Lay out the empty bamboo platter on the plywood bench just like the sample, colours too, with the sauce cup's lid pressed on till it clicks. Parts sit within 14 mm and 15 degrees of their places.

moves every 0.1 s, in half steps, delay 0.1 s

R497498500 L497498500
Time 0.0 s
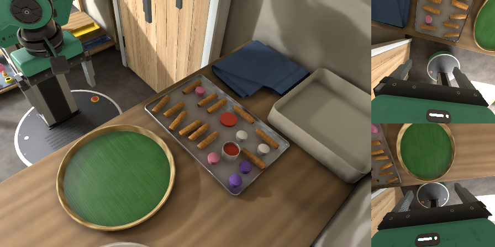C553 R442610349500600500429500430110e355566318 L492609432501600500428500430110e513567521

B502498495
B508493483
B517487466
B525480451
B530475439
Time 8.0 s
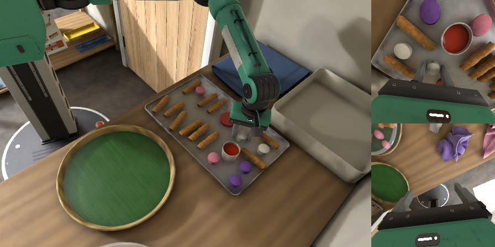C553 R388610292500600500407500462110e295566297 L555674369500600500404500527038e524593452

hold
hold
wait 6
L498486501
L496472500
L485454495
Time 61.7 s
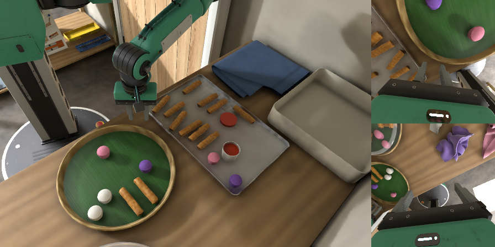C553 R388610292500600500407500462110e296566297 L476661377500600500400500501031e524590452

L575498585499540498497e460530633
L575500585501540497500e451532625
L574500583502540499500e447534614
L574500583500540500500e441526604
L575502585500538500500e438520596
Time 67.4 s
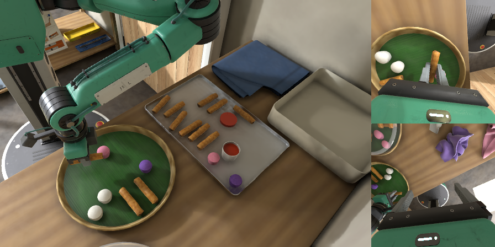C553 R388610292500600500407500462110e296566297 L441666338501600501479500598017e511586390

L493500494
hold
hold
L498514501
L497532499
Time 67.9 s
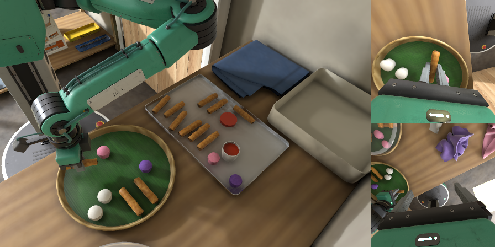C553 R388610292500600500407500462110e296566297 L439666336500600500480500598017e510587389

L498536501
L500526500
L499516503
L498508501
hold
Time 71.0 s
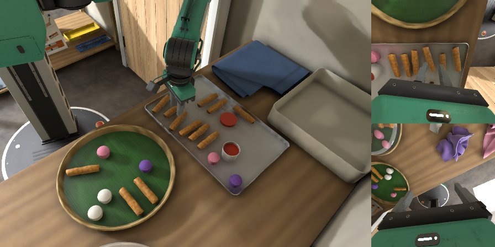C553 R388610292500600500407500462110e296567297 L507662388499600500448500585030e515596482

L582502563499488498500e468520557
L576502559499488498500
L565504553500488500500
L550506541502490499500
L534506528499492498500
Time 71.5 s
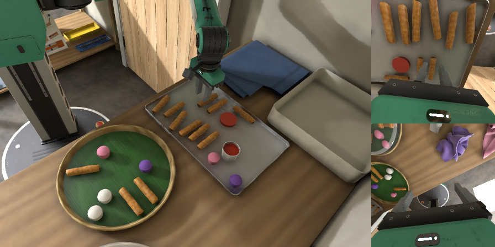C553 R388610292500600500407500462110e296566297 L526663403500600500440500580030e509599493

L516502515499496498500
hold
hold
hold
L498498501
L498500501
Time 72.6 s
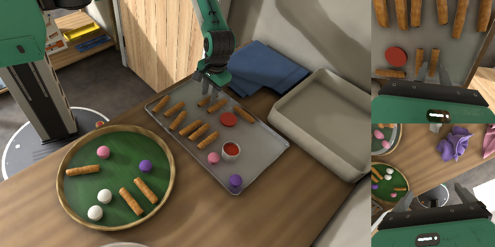C553 R388610292500600500407500462110e296566297 L531670407500600500438500579028e508598495

L498522501
L498516501499500498497e502506495
L498510501
L498502501500500500497
L497500503
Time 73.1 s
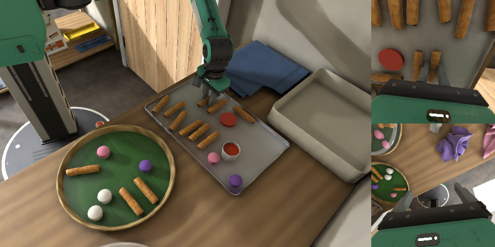C553 R388610292500600500407500462110e296566297 L531675407500600500438500579020e508599494

L498498501500500500497
hold
L498498501
hold
L497496503
L497486503
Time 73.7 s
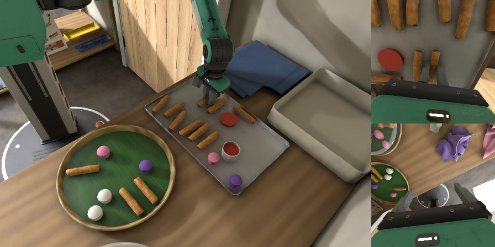C553 R388610292500600500407500462110e296566297 L531675407500600500438500579018e508599494

L496472500
L490456491500504500500
L478448482500506500500
L454454462500510500500
L432468440500510500500
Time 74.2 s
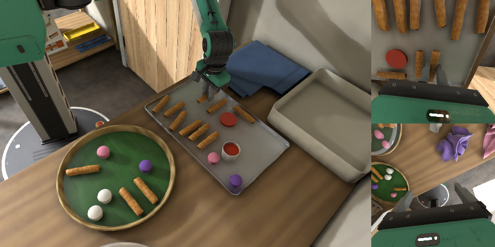C553 R388610292500600500407500462110e296566297 L528666404500600500440500580018e509598493

L419482428500512500500
L416492425500512500500
L414496426500512500500
L414498426500510500500
L414498426500510500500
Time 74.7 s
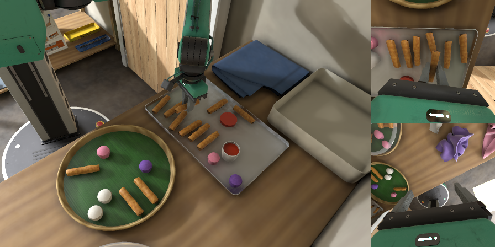C553 R388610292500600500407500462110e296566297 L510663387500600500448500586018e516595479

L414498426500512500500e529480391
L416498425500512500500e523474386
L416498425500512500500
L416498425498510501500
L414498426498510501500
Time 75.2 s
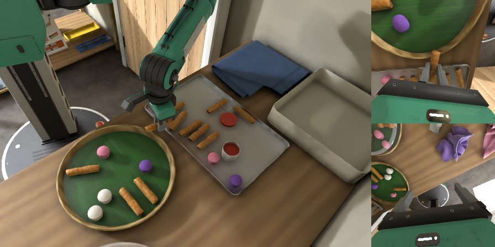C553 R388610292500600500407500462110e296566297 L486663365501600501458500591018e524588444

L414500426500512500500e494484370
L414498426500512500500e485482369
L414498426498512501500e476488374
L414500426498512501500e469494377
L414502426498510501500e464498383
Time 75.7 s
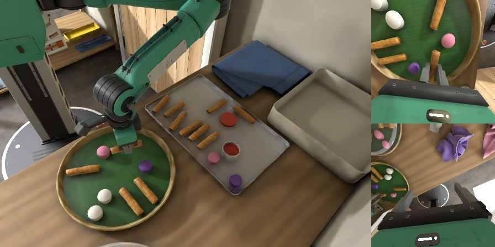C553 R388610292500600500407500462110e296566297 L466663347501600500467500594018e522585418

L415502427501510502500e458500388
L421504433501512502500e456502401
L431504443498512501500e455504414
L447504456498510501500
L463506469498508501500
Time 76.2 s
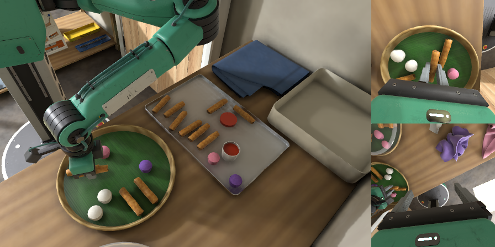C553 R388610292500600500407500462110e296566297 L445665328500600501478499597018e509585387

L481504484
hold
hold
hold
hold
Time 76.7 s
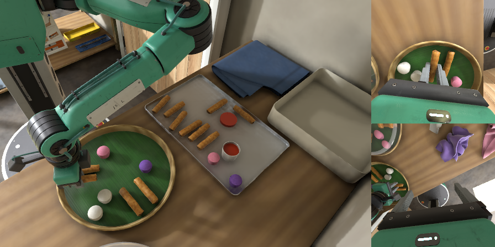C553 R388610292500600500407500462110e296566297 L441666325500600500480500598018e507586384

L500506500
L500516500
L501522502
L499520503
L498520501
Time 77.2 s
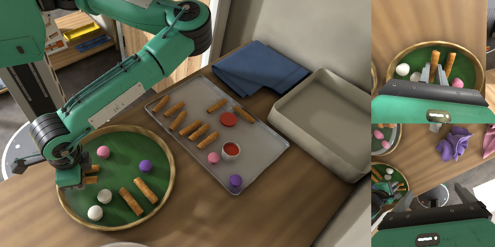C553 R388610292500600500407500462110e296566297 L441669324500600500480500598018e507588384

L498520501
L499516503
L501510502
hold
L498500501
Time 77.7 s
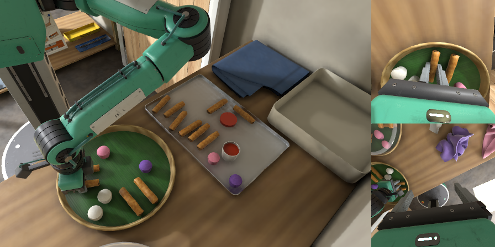C553 R388610292500600500407500462110e296566297 L441674325500600500480500598018e507590384

hold
hold
L501498502500500500509
hold
L499496503
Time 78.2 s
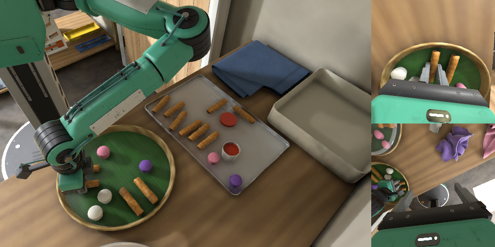C553 R388610292500600500407500462110e296566297 L441674324500600500480500598023e507590383

hold
L498494501
L498486501
L501472502
L510458509499498498500e507472512
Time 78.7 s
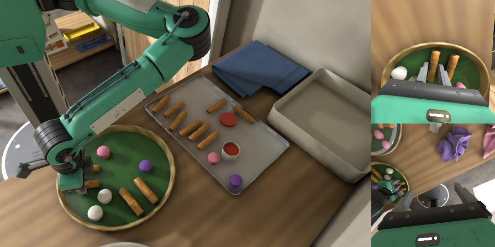C553 R388610292500600500407500462110e296566297 L441673324500600500480500598027e507590384

L522448519500494500503
L546452538500490500500
L570466555500488500500
L584482569500488500500
L589490571502488499500e544498605
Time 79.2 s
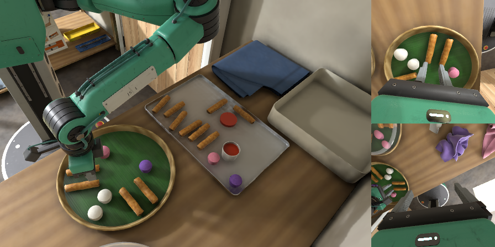C553 R388610292500600500407500462110e296567297 L450662331500600500474500597030e513584396

L591496570502488499500e536498606
L588498569500488500500
L589500571500488500500
L591498570502488499500
L589498571502488499500
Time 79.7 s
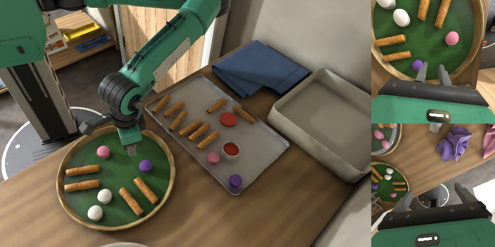C553 R388610292500600500407500462110e296567297 L474661350500600500464500593030e523586426

L588498569499488498500e502512606
L588500569499488498500
L589500571500488500500
L587500572502488499500
L588498569502488499500
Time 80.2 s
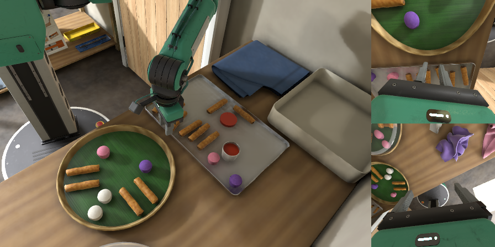C553 R388610292500600500407500462110e296566297 L500662370499600500453500588030e522591461

L588500569499488498500
L589500571499488498500
L587500572500488500500e472518568
L584502569502488499500e475518559
L579504562499488498500e477518547
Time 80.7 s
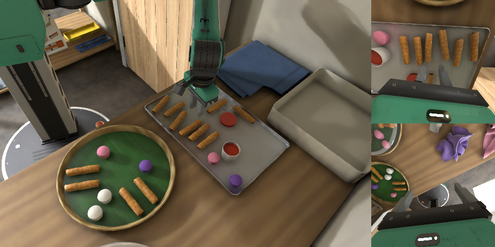C553 R388610292500600500407500462110e296566297 L521662386500600500444500583030e517594478

L570504555499488498500e483510534
L553506544502488499500e488508524
L537504531502492499500
L519502516
L505498507499498498500
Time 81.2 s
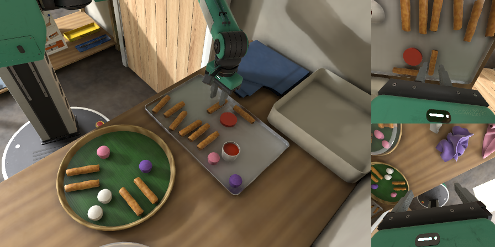C553 R388610292500600500407500462110e296567297 L538664399500600500436500577030e512598487

hold
hold
L498498501
hold
L498506501
L498518501
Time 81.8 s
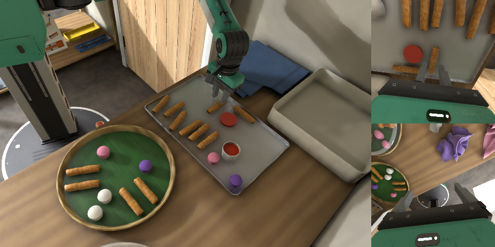C553 R388610292500600500407500462110e296567297 L538664400500600500436500577030e512598488

L499528503
L499532503
L499530503500500500497
L498524501500500500496
L498518501
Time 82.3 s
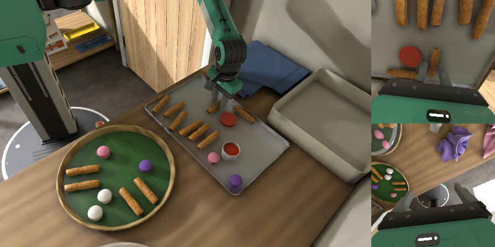C553 R388610292500600500407500462110e296567297 L539671400500600500436500577027e512597487

L496512501500500500497
L498506501
L498500501500500500497
hold
L498496501500500500497
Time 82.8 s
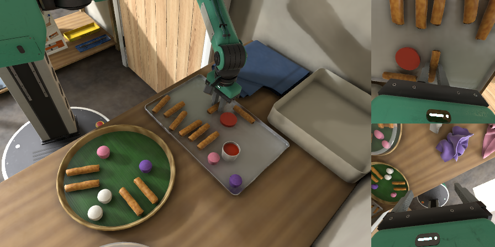C553 R388610292500600500407500462110e296567297 L539675400500600500436500577020e513597486

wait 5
L496498501
hold
L496496501
hold
hold
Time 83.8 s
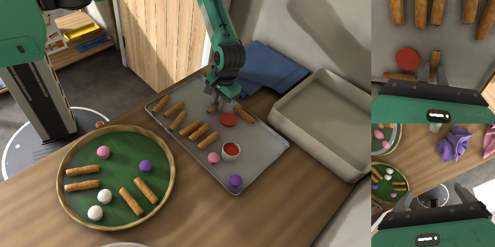C553 R388610292500600500407500462110e296567297 L538674400500600500436500577018e513597486

L498486501
L496470500499498498500
L486454492499492498500
L473444485500484500500
L447448467501478502500
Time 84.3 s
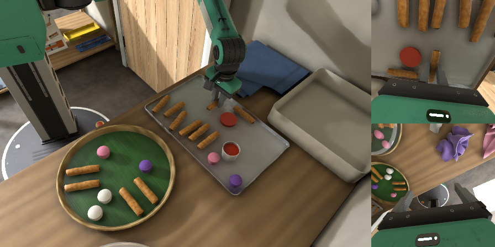C553 R388610292500600500407500462110e296567297 L537668399500600500433500574018e512597487

L423458450500476500500
L408474438500476500500
L404488438502474499500
L401496437501474502500
L401498435500474500500
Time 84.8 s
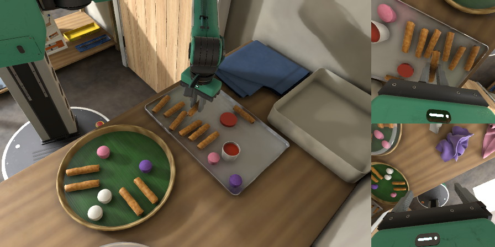C553 R388610292500600500407500462110e296567297 L516661385501600500418500557018e516595479

L401498435500474500500e528480410
Re503496501 L401498435500474500500e525476403
L401498435500474500500e522474393
Re504508499 L403498436500474500500e516478389
L401500435499474503500e507480384
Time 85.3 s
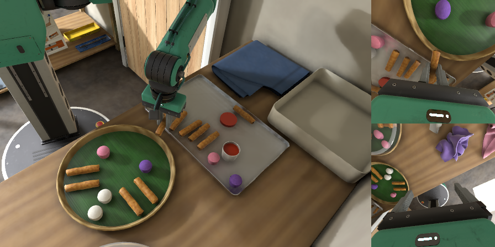C553 R388610292500600500407500462110e296566297 L491661368501600500407501537018e523590455

L401500435498474501500
L401498435500474500500
L399498437500474500500
L401500437500474500500
L401500435498476501500
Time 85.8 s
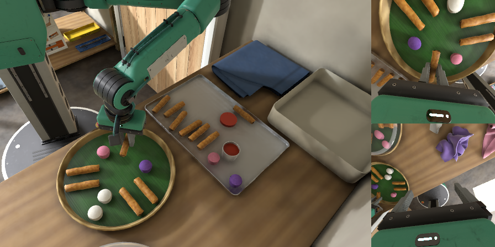C553 R388610292500600500407500462110e296567297 L463661349501600501401501511018e521585417

L401502435498474501500e459494374
L401502437498474501500e453492381
L410502442498474501500
L421506451501476502500
L440506461501478502500
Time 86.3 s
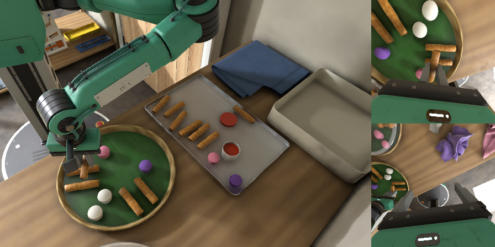C553 R388610292500600500407500462110e296567297 L440663333500600501401500488018e510584388

L458506473498482501500
L476502488
hold
hold
hold
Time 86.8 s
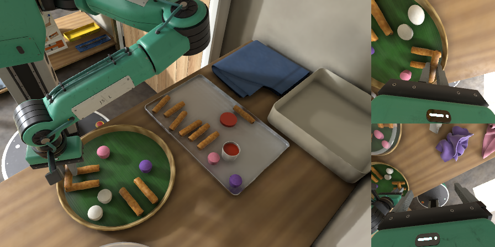C553 R388610292500600500407500462110e296567297 L434664329500600500402500480018e506585382

hold
hold
L503500501
hold
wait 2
L499506503
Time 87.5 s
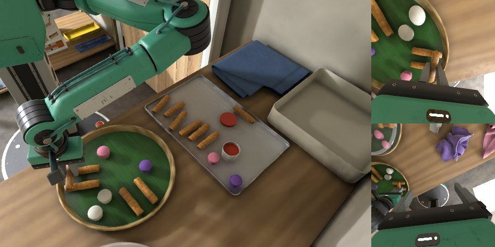C553 R388610292500600500407500462110e296567297 L435664329500600500402500481018e506585383

L501512504500498500500
L501518504
L501520502
L498516501
L498510501
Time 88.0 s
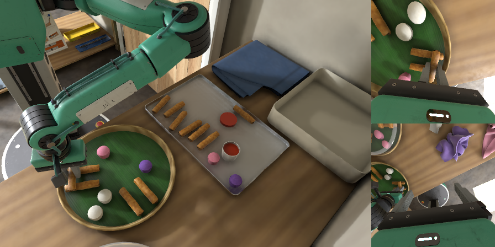C553 R388610292500600500407500462110e296567297 L435668329500600500402500480018e506587383

L499504503
hold
hold
L499498503500500500509
L498494501
L498484501e497488497
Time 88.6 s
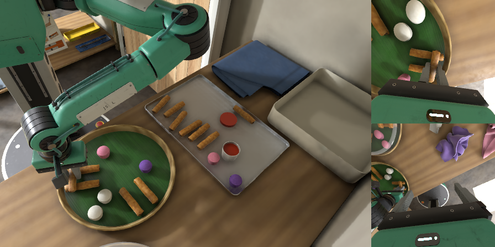C553 R388610292500600500407500462110e296567297 L435669329500600500402500480019e506588382

L501472504500502500500
L513462512500508500500
L528456524500514500504
L552464540500520500500
L572476556500524500500e544486584
